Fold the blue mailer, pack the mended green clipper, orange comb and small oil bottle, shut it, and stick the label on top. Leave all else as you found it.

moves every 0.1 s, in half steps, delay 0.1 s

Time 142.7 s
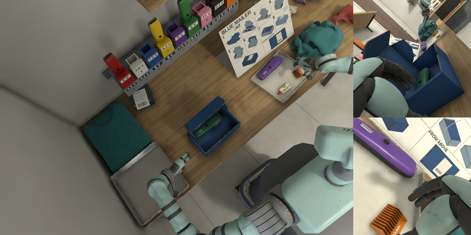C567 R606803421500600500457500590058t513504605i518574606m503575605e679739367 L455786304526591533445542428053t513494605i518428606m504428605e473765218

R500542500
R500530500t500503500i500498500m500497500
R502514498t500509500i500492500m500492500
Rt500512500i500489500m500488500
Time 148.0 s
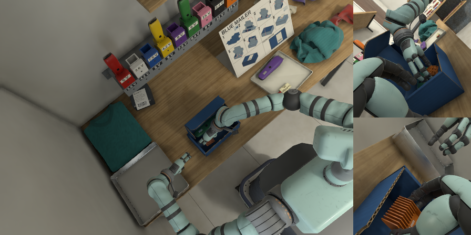C567 R483801334489599505417493444041t514512604i518566605m503566605e577756360 L455786304526591533445542428053t513494605i518428606m504428605e473765218

R504546502
R504534500t499512499m500496500
R504524500
R502512500
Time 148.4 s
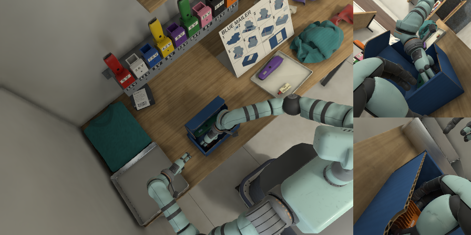C567 R483811334489599505417493445041t514512605i518566605m503566605e578761356 L455786304526591533445542428053t513494605i518428606m504428605e473765218

Rt500509499i500495500m500497500
Rt500503500i500498500m500499500
R502502502t501500500i500501500m500500499
Rt501499500i500501500m500501499
Rt501498500i500502500m500502500
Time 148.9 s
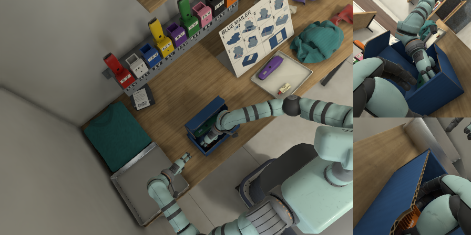C567 R483812334489599505417493445043t513512605i518567605m503567605e578761356 L455786304526591533445542428053t513494605i518428606m504428605e473765218

Rt500497500i500502500m500502500
Rt501494500i500504500m500504500
Rt501493500
Ri500502500m500502500
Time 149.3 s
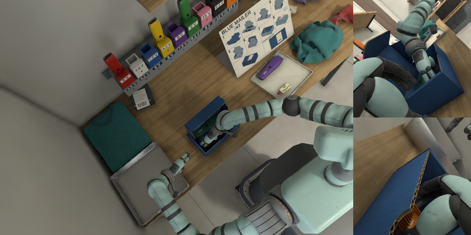C567 R483812334489599505417493444046t513511604i518570605m503570605e577761356 L455786304526591533445542428053t513494605i518428606m504428605e473765218

Rt501492500
Rt501491500
Rt501491500
Rt501491500
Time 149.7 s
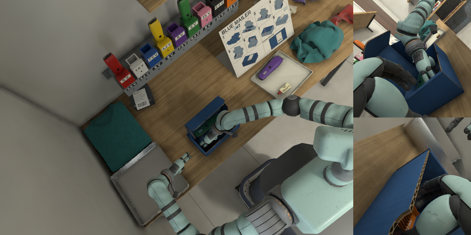C567 R483812334489599505417493444050t514509604i518572605m503572605e577761356 L455786304526591533445542428053t513494605i518428606m504428605e473765218

hold
Rt501492500
hold
hold
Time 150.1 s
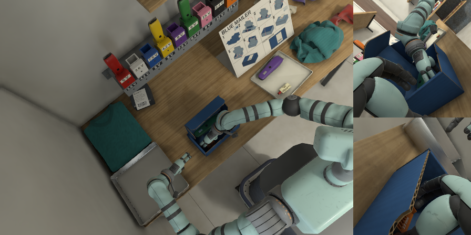C567 R483812334489599505417493445054t514505605i518572605m503572605e577761356 L455786304526591533445542428053t513494605i518428606m504428605e473765218

hold
Rt500497500
hold
R504492502t500498500
R506472501t500499500
